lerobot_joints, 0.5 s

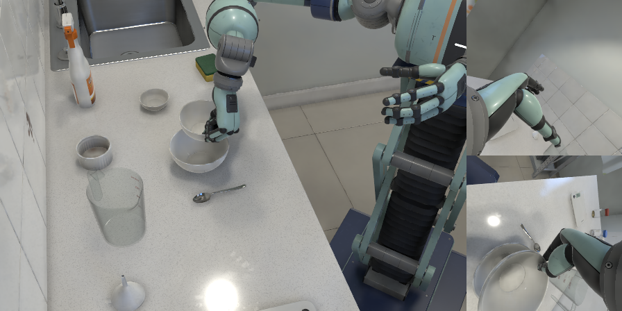R joints 46 83 -42 120 -109 74 144, 471 -442 143, 21 -58 -79, 49 76 -43, 0, tips 17 40 123, 17 52 125, 7 45 62, -10 43 56. L joints 62 13 -42 136 15 -88 119, 478 -59 438, 38 -91 -17, -92 -36 -14, 96, tips 15 12 123, 21 -106 124, 4 -106 125, -13 -107 122. Torso joints 466. Camera 1260 109 1018, -61 -37 -70, -52 86 -1
{"right_j1.pos": 45.8, "right_j2.pos": 82.9, "right_j3.pos": -41.5, "right_j4.pos": 120.4, "right_j5.pos": -108.8, "right_j6.pos": 73.6, "right_j7.pos": 143.9, "right_grip.pos": 0, "right_thumb_x.pos": 16.6, "right_thumb_y.pos": 39.9, "right_thumb_z.pos": 123.4, "right_index_x.pos": 16.6, "right_index_y.pos": 51.7, "right_index_z.pos": 125.4, "right_middle_x.pos": 6.6, "right_middle_y.pos": 45.3, "right_middle_z.pos": 62.5, "right_ring_x.pos": -9.9, "right_ring_y.pos": 43.3, "right_ring_z.pos": 55.5, "left_j1.pos": 62.5, "left_j2.pos": 12.9, "left_j3.pos": -41.7, "left_j4.pos": 135.9, "left_j5.pos": 15.0, "left_j6.pos": -87.8, "left_j7.pos": 119.5, "left_grip.pos": 100, "left_thumb_x.pos": 15.0, "left_thumb_y.pos": 12.0, "left_thumb_z.pos": 123.1, "left_index_x.pos": 21.1, "left_index_y.pos": -105.6, "left_index_z.pos": 124.2, "left_middle_x.pos": 4.0, "left_middle_y.pos": -106.2, "left_middle_z.pos": 125.3, "left_ring_x.pos": -12.6, "left_ring_y.pos": -106.9, "left_ring_z.pos": 121.5, "t1.pos": 465.8}

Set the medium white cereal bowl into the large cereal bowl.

{"right_j1.pos": 39.9, "right_j2.pos": 88.0, "right_j3.pos": -42.7, "right_j4.pos": 116.4, "right_j5.pos": -100.9, "right_j6.pos": 57.4, "right_j7.pos": 139.1, "right_grip.pos": 0, "right_thumb_x.pos": 16.7, "right_thumb_y.pos": 68.9, "right_thumb_z.pos": 108.4, "right_index_x.pos": 24.4, "right_index_y.pos": 15.1, "right_index_z.pos": 102.0, "right_middle_x.pos": 6.6, "right_middle_y.pos": 44.5, "right_middle_z.pos": 63.0, "right_ring_x.pos": -9.9, "right_ring_y.pos": 42.7, "right_ring_z.pos": 55.8, "left_j1.pos": 62.4, "left_j2.pos": 13.0, "left_j3.pos": -41.6, "left_j4.pos": 136.0, "left_j5.pos": 15.0, "left_j6.pos": -87.8, "left_j7.pos": 119.5, "left_grip.pos": 100, "left_thumb_x.pos": 15.0, "left_thumb_y.pos": 12.0, "left_thumb_z.pos": 123.1, "left_index_x.pos": 21.1, "left_index_y.pos": -105.6, "left_index_z.pos": 124.2, "left_middle_x.pos": 4.0, "left_middle_y.pos": -106.2, "left_middle_z.pos": 125.3, "left_ring_x.pos": -12.6, "left_ring_y.pos": -106.9, "left_ring_z.pos": 121.5, "t1.pos": 465.9}
